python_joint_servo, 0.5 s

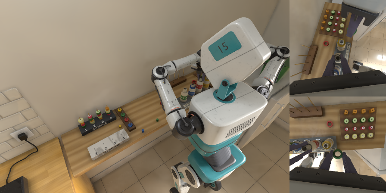R joints 136 64 -116 113 -67 97 -128, 384 -312 146, 1 0 -100, -10 -99 0, 39. L joints 109 -3 -87 87 -81 73 -151, 402 -181 137, 17 -34 -93, -89 -45 0, 22. Torso joints 359. Base. Camera -282 566 921, 65 -28 -71, -43 -90 -4
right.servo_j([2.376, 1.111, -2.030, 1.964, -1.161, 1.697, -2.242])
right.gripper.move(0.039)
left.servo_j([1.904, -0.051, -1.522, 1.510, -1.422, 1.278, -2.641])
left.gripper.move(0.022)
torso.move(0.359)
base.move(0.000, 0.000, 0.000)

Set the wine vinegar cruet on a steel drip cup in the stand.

right.gripper.move(0.029)
left.servo_j([1.881, -0.049, -1.545, 1.530, -1.449, 1.252, -2.626])
left.gripper.move(0.000)
